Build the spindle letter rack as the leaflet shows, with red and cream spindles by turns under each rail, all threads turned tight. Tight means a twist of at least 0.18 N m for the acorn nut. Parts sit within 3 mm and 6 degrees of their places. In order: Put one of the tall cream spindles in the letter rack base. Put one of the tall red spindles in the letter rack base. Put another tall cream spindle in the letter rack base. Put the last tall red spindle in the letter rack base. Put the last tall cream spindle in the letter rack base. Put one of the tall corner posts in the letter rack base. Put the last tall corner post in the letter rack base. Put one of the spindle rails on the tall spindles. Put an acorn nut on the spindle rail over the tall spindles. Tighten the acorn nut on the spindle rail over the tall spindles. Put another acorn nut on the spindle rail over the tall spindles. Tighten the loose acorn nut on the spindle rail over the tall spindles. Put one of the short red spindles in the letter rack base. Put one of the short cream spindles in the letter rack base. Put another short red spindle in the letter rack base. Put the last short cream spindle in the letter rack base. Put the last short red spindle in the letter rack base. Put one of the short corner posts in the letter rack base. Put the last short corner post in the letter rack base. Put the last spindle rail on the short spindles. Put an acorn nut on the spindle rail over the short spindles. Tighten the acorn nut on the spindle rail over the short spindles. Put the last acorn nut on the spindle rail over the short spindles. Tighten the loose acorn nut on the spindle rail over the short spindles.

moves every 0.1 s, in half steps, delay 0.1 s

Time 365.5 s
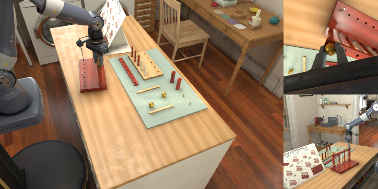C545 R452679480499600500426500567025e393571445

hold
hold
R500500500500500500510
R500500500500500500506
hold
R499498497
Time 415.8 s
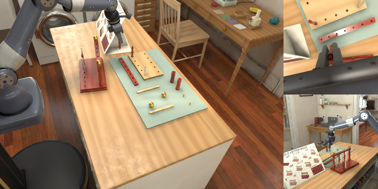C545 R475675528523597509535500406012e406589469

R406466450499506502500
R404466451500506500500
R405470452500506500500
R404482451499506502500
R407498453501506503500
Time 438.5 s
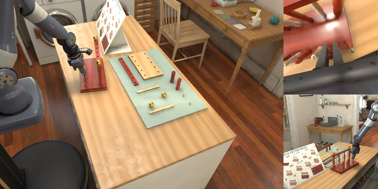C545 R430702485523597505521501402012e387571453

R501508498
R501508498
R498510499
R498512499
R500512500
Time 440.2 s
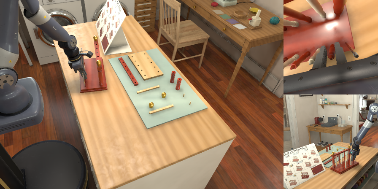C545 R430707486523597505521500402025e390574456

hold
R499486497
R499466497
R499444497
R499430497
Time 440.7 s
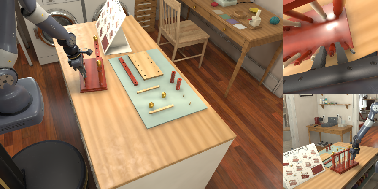C545 R430702485523597505521500402025e388572454

R501420498502500497500
R505412499501500494511
R518406497502502492500
R534402497502502489500
R555414497503502488500
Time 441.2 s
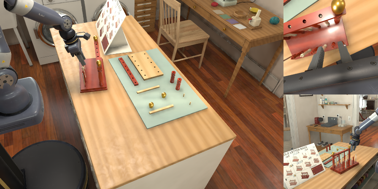C545 R434675485529596506520500402036e371564436

R578436497503502488500
R598460494502500489500
R607488495502500489500
R608510498503502488500
R609524496503502488500
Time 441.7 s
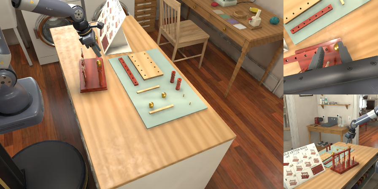C545 R457666484538592508520501402036e376564437

R607530495503500488500
R607532495503500488500
R604532496503502488500
R604532496503502488500
R604532496503500488500
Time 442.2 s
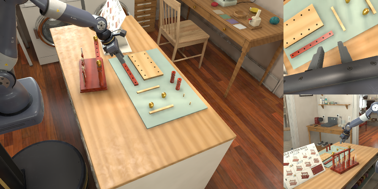C545 R490675482548587509518500402036e400574445

R604532496503500488500
R603532497503502488500
R603534497503502488500
R604534496504500486500
R604532496504500486500
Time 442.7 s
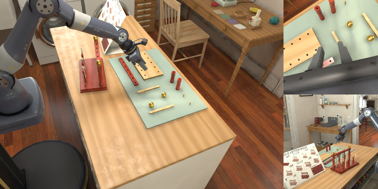C545 R515683481556582510517500402036e415585448

R604530496503500488500
R601532496503502488500
R603534497503502488500
R599536500503500488500
R586540499503500488500
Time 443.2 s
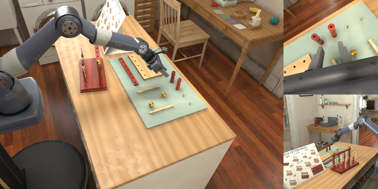C545 R545692480565575511516500401036e433605450

R565540503502500489500
R539528504
R514514504
hold
hold
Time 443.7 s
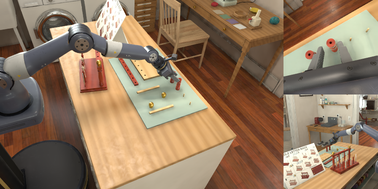C545 R557699480569571511516500401036e442623451

hold
R498500499
hold
R498500499
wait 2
R500502500
R514516499
R530528501
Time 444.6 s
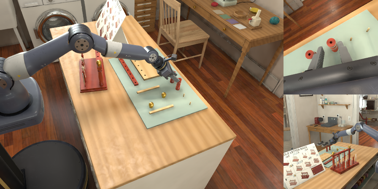C545 R557700480569571512516500401036e442624451

R531532502
R524526502
R513514501
hold
hold
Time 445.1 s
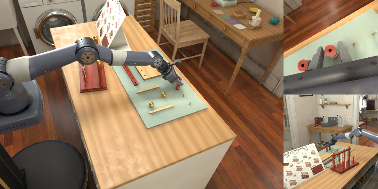C545 R564707481569571512516500401036e446639451

R498496499501500498464
hold
hold
hold
hold
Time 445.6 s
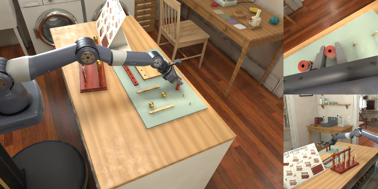C545 R564707481570571512516500401023e446639451

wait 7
R497480498
R497460498
R498450499
R493452500
R463458511
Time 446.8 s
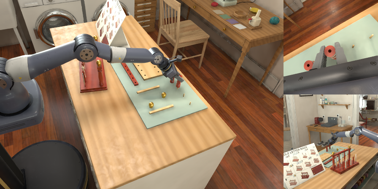C545 R564701480569571512516500401022e445635451

R430468524
R411470529
R402470533
R400468532
R402470533
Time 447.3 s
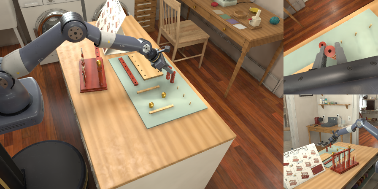C545 R546691487570571512517500401022e434610454

R402470533
R402470533500498500500
R402468533
R402468533
R402470533
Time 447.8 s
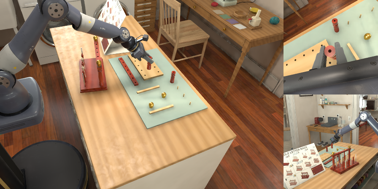C545 R519683498570571513518500402022e418591457

R402470533
R403470532
R403468532
R404468534500498500500
R405470533
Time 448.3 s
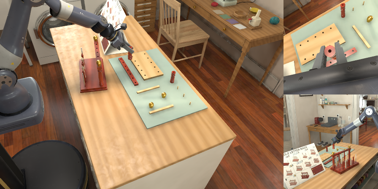C545 R490674509569571513518500402022e397577458

R402470533
R403470532
R405470533
R404468534
R404468534502498501500
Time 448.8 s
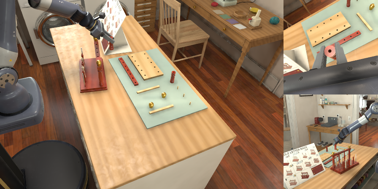C545 R463665519569571513519500402022e381571457

R405470533
R402470533
R402476533
R405492533
R408512532
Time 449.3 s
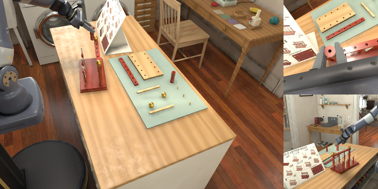C545 R439659528569571514520501402022e372568455

R428546525500498500500
R450574519
R473576510
R489562503
R498534499
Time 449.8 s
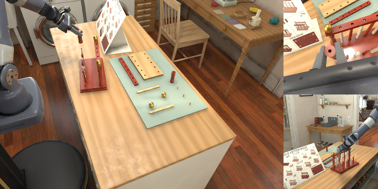C545 R421674535569571514520500402022e368573467

hold
hold
hold
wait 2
R502498497
hold
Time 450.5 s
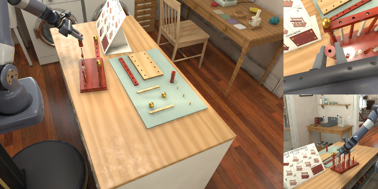C545 R421676535569571515520500402022e368574468

hold
hold
R501502498
R500506496
R500508496
R500510496
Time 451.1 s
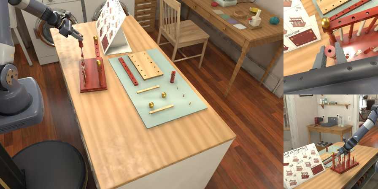C545 R421677534569571514520500402022e368574468

R499510497
R499510497
R499510497
R501498498
hold
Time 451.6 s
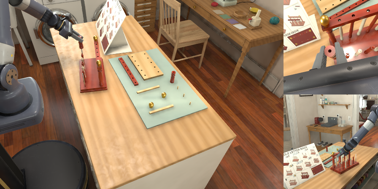C545 R421679534569571515520500402022e369575470

hold
hold
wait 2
R499494497
R499490497
R499492497
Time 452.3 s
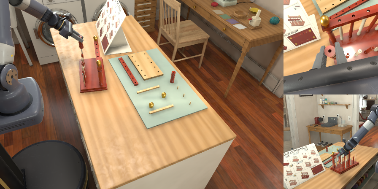C545 R421678534569571514520500402022e368574469

hold
hold
R501498498498500499500
R499500497499500497500
R497502498500500496500
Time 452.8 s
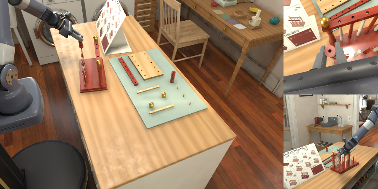C545 R421678534569571514520499402022e368574469

R499504497
R499508497
R499510497
R499510497
R501496498
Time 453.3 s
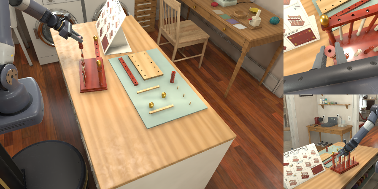C545 R421680534570570514520499402022e368575471

R501490498
hold
hold
hold
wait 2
R499502497
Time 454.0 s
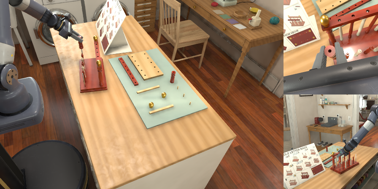C545 R421679534570570514520499402022e368575470

R499504497
R501506498
R501504498
R501504498
R499504497
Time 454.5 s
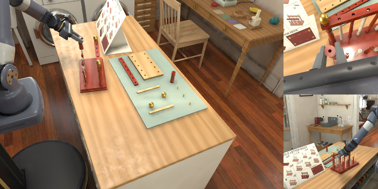C545 R421681534570570514520499402022e368576471

R499504497
R501504498
R501506498
R501506498
R499504497
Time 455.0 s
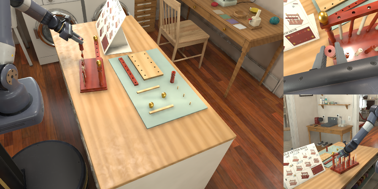C545 R421683534570570514520499402022e369576472

R499504497
R501504498
R501504498
R499504497
R499504497
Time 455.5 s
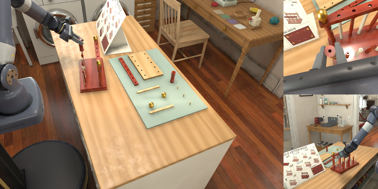C545 R421684534570570514520499402022e369577473

R501504498
R501504498
R501504498
R499504497
R499506497
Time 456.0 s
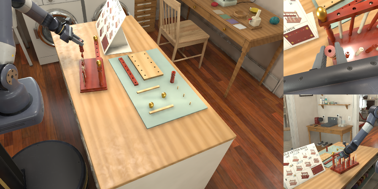C545 R421685534570570514520499402022e369577474

R499506497
R501504498
R501504498
R501504498
R499504497
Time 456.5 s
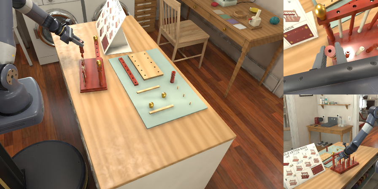C545 R421687534570570514520499402022e369578475

R499504497
R500504500
R500504500
R499504497
R499506497
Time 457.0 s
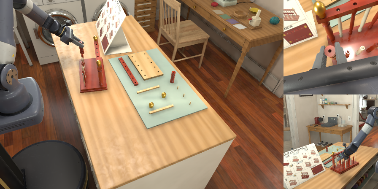C545 R421689534570570514520499402022e369579476

hold
R501504498
R501504498
R499506497
R499504497
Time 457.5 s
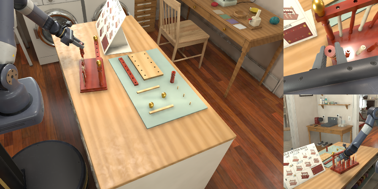C545 R421690534570570514520499402022e369580478

R500504500
R500504500
R498504499
R498504499
hold
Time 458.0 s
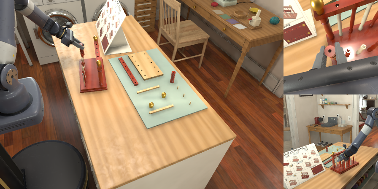C545 R421692534570570514520499402022e370581478

hold
R498502499
hold
R498502499
R498502499
R498504499
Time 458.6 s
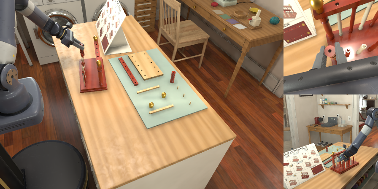C545 R421692534570570514520499402022e370581479

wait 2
R498502499
hold
R498502499
R498502499
R498504499
hold
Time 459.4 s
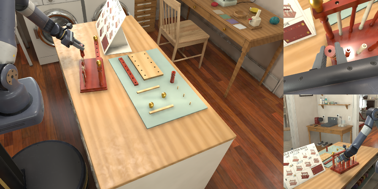C545 R421693534570570514520499402022e370581479

hold
hold
R498502499
hold
R498504499
hold
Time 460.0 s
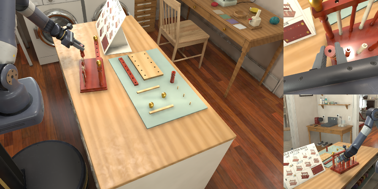C545 R421694534570570514520499402022e370582480

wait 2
R498502499
hold
R498502499
R498502499
hold
R498502499
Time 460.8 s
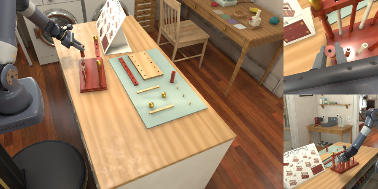C545 R421695534570570514520499402022e370582480

R498502499
R498502499
R498502499
R498502499
R501504498
hold
R501502498
R499502497
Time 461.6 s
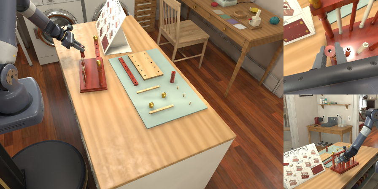C545 R421695534570570514520499402022e370583481

hold
R499502497
R499504497
R502504497499500502500
hold
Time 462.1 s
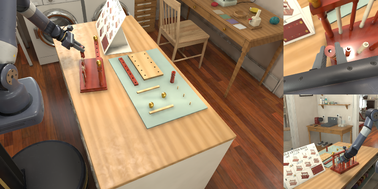C545 R421696534570570514520499402022e371583482

R499500497
R499502497
R501504498
R501504498
R499504497
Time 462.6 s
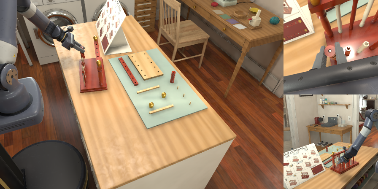C545 R421697534570570513520499402022e371584482

R499504497
R501504498
R501504498
R499504497
R499504497502500501500
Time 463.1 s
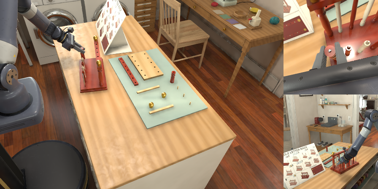C545 R421699534570571513520499402022e371584483

hold
hold
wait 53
R501508498501500498500
R501516498499500497500
R499516497
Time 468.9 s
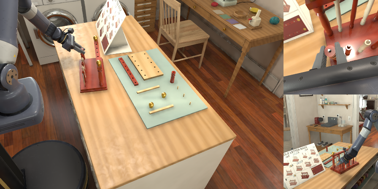C545 R421700534570570514520500402022e371585484

R499510497
hold
R501502498
hold
hold
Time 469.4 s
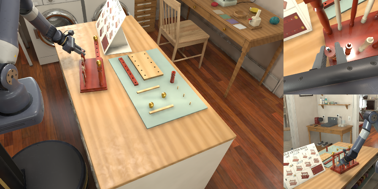C545 R421703534570570514520499402022e371587486

R499498497500500500510
R499498497500500500508
hold
hold
R495494497
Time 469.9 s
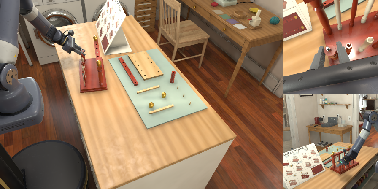C545 R421703534570570513520499402030e371587486

R468466491
R444436486
R461416487500498500500
R499410490500498500505
R534412485499498502500
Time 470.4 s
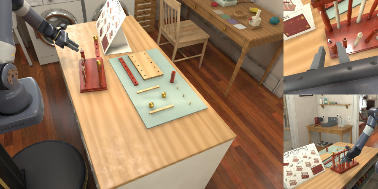C545 R413688532570570515521499402030e366576473

R558418480499496502500
R580444474499496502500
R596474470499496502500
R603496470500496500500
R601510469500496500500
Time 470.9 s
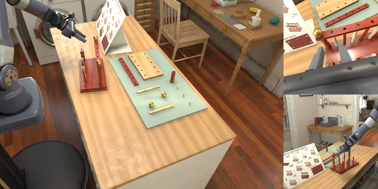C545 R430674527568571517525499403035e371571461

R604516468500496500500
R604518468502496501500
R603518470501496503500
R601516469499496502500
R604516468500496500500
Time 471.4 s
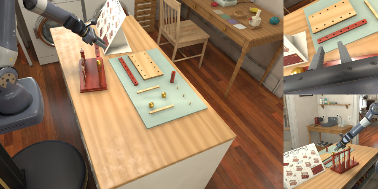C545 R458678518566572520529500404035e385573460

R601516469500496500500
R600518468499496502500
R601518469499496502500
R601516469499496502500
R599516469499496502500
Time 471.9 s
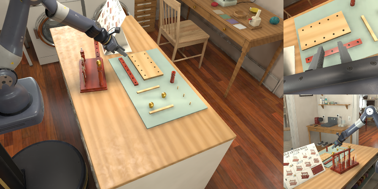C545 R487683509565573522532500405035e402580459

R601516469500494500500
R601516469500494500500
R601516469499496502500
R600516470499496502500
R599516469500494500500
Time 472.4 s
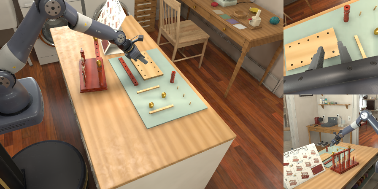C545 R519688500562574524536500407035e423595455

R599516469500494500500
R598520474500496500500
R596524477500496500500
R575530490500496500500
R552534502500498500500
